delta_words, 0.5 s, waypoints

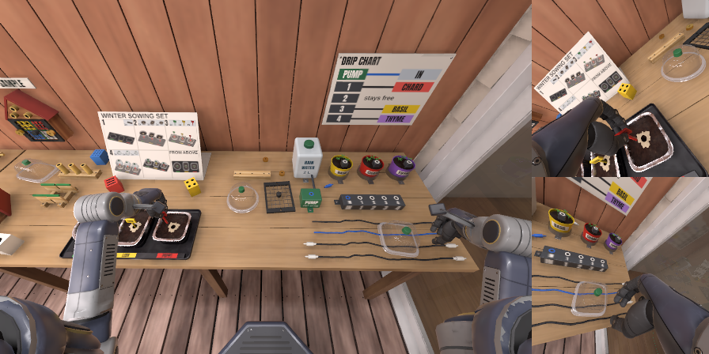R 477 534 253, 0 100 0, 56 0 83, 22, tips 15 29 124, 24 66 126, 7 65 125, -10 41 66, -22 39 59. L -345 584 355, -2 100 1, 0 1 -100, 0, tips 15 -38 124, 23 -53 125, 6 -54 125, -10 -42 56, -22 -42 51. Base. Head 0 49. Camera 1549, 0 75 66, 100 0 0

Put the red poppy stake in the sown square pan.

R right 0 close 1t500500500i500500500m500500500r500500500l501500499 L right 7 down 58 away 4 tipaway 1 tipleft 1 close 1t501486495i498508497m500507497r500500500l500500500 B500500500
